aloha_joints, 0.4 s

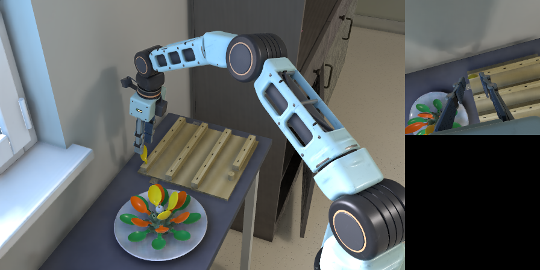R joints 37 62 18 58 -14 52 -22, 653 -314 105, 18 0 -98, 0 -100 0, 41. Torso joints 371. Base. Camera 81 586 968, 31 -72 -62, -92 -39 0
[0.647, 1.084, 0.312, 1.021, -0.243, 0.911, -0.384, 0.30, 0.371, 0.000, 0.000, 0.000]

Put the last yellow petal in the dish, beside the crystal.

[0.638, 1.131, 0.305, 0.996, -0.246, 0.888, -0.384, 0.30, 0.371, 0.000, 0.000, 0.000]
